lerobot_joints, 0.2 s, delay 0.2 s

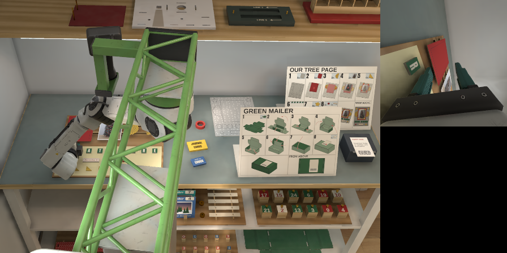R joints -46 66 -131 57 -160 89 48, 694 458 848, 96 13 -26, 26 4 97, 56. Torso joints 564. Base. Camera -590 -126 2225, 72 5 -69, 10 -99 3
{"j1.pos": -46.0, "j2.pos": 65.5, "j3.pos": -130.9, "j4.pos": 56.6, "j5.pos": -160.4, "j6.pos": 88.9, "j7.pos": 48.0, "grip.pos": 59, "t1.pos": 563.5, "forward.pos": 0.0, "left.pos": 0.0, "turn_left.pos": 0.0}

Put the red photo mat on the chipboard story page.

{"j1.pos": -45.1, "j2.pos": 65.3, "j3.pos": -130.8, "j4.pos": 52.5, "j5.pos": -161.1, "j6.pos": 84.6, "j7.pos": 46.6, "grip.pos": 60, "t1.pos": 563.4, "forward.pos": 0.0, "left.pos": 0.0, "turn_left.pos": 0.0}
